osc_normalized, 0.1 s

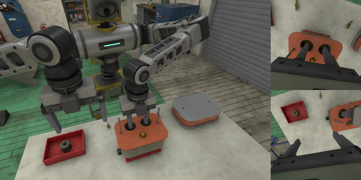R 429 -201 226, 0 0 -100, 14 99 0, 110. L 414 -26 118, 0 0 -100, 14 99 0, 48. Base. Camera 734 -176 521, -74 33 -59, 43 90 -3

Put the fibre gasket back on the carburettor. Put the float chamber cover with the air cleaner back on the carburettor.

[0.000, 0.000, 0.000, 0.000, 0.000, 0.000, -0.99, 0.000, 0.006, 0.050, 0.000, 0.000, 0.000, 0.13, 0.000, 0.000, 0.000]
